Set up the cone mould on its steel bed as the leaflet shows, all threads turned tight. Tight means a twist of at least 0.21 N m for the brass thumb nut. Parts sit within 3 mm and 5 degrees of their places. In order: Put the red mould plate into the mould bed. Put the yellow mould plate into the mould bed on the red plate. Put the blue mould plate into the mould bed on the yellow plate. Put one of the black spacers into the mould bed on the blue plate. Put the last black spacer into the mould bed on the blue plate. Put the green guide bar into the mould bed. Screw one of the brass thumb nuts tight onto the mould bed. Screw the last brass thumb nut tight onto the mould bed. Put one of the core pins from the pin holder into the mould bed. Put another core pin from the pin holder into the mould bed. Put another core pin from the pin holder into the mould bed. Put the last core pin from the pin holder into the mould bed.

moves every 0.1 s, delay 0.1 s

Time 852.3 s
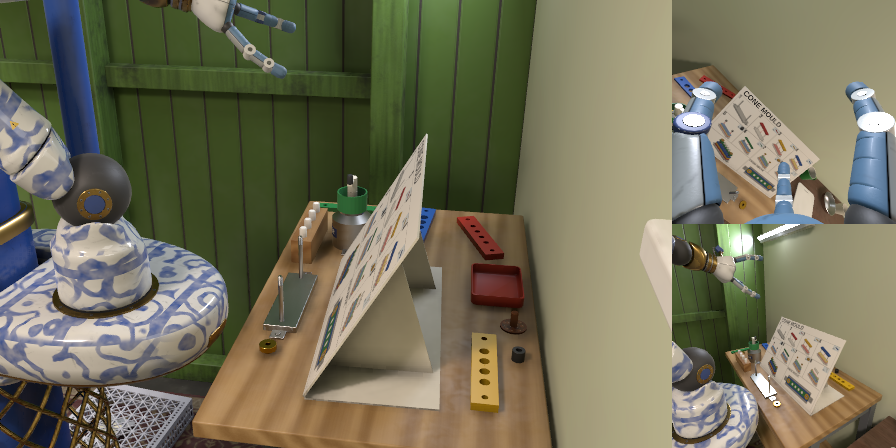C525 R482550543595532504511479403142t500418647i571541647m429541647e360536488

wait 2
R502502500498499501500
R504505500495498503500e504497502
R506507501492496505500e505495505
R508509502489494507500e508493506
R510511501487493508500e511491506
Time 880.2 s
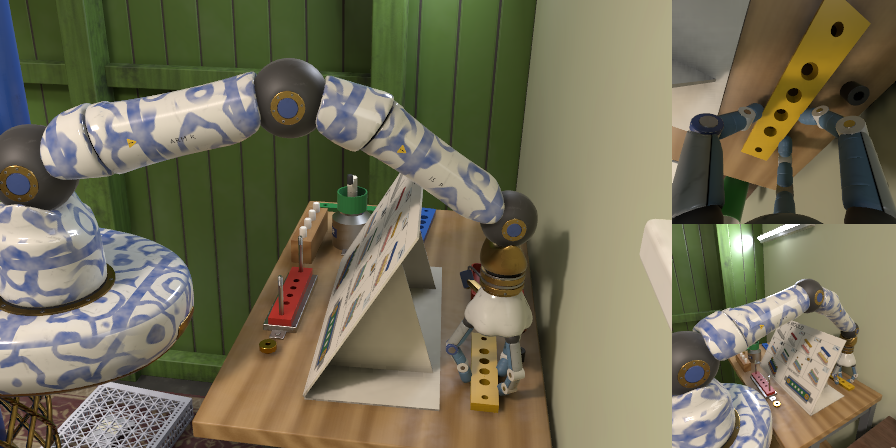C525 R556664474500600500599500483042t500466647i522514645m478514645e486560474

R500479501500500500500i499490498m501491498
R498463503500500501500t500513496i500490498m500491498
R497451506500500502500i500491498m499491498
R496446508500500504500m498491499
R496445509501500505500m499491499
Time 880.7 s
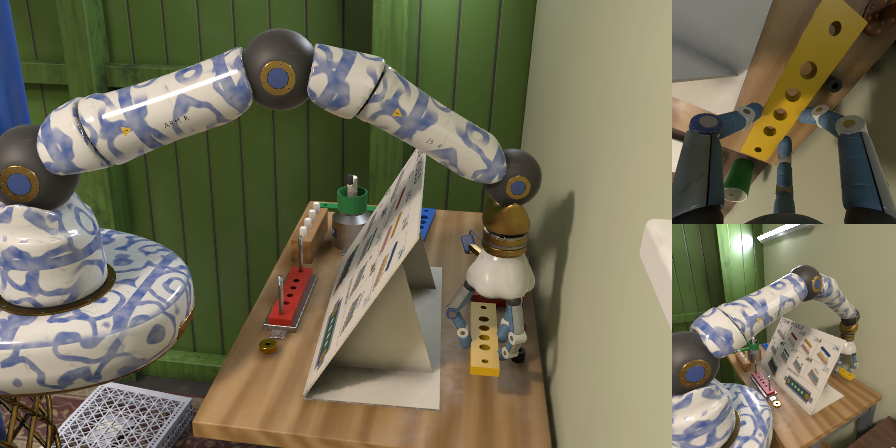C525 R555644477497600500599503483042t500465647i522513645m478514645e482549475

R496445510501500505500t500515495i499490497m500491498
R495445511501500505500t500516495m501490498
R494444512501500506500t500515496i491494496m509494496
R492445512501499506500
R490447513502499505500
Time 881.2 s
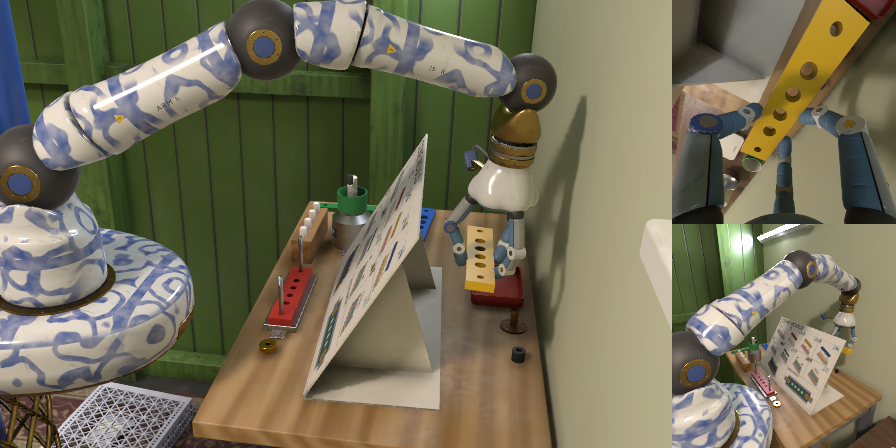C525 R552614482488599501598512484040t500466647i520515645m480514644e478542477

R486447514502500504500
R479453516t500513496i496492497m504492498
R471459519501500501500t500512497i497492498m502493499
R460470522501499500500t500511497i498492498m501493499
R454484523501499499500i499493499
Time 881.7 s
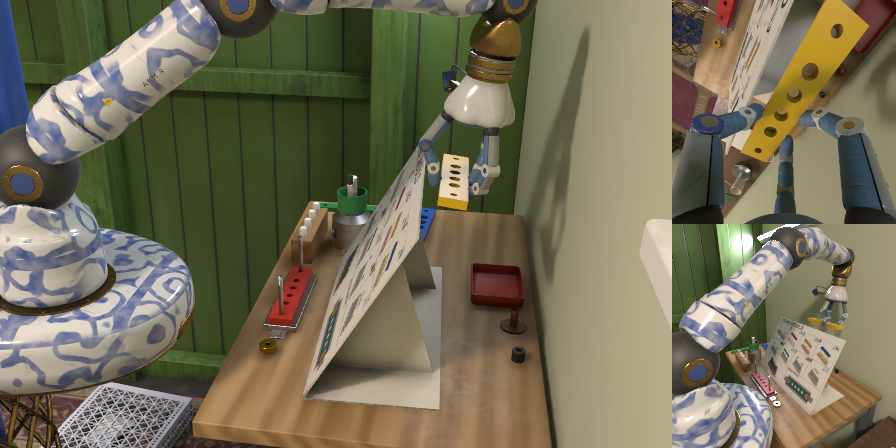C525 R541592491485599503598515484040t500466647i519515644m480515644e471531479

R451498524501500498500t500510497i500493499m500494499
R453510525501500497500
R458524524501500497500i500494499m499495499
R463534523500500498500t500510497
R467539522500501498500
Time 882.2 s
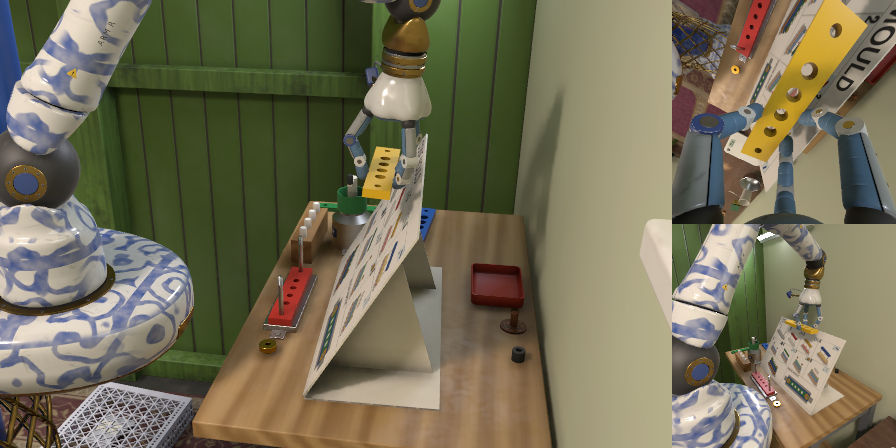C525 R515600505491600504598509485041t500465647i520515645m480515644e446509482

R470540522500501498500i500493498m500494499
R470541521500500498500t500511497i499493498m500493499
R470542521500500497500i499492498
R470542521500501497500t500512496i498492498m501493499
R471541521500501497500
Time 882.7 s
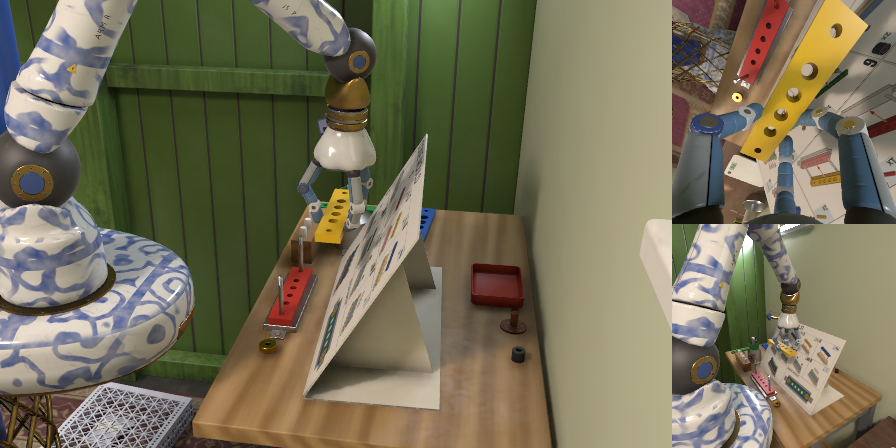C525 R498622516496600504599504484040t500465647i520515644m480514644e443508487

R474536519500501498500
R478529515500501498500t500513496i498491498m501492498
R485520510
R492511506m502492498
R497505503
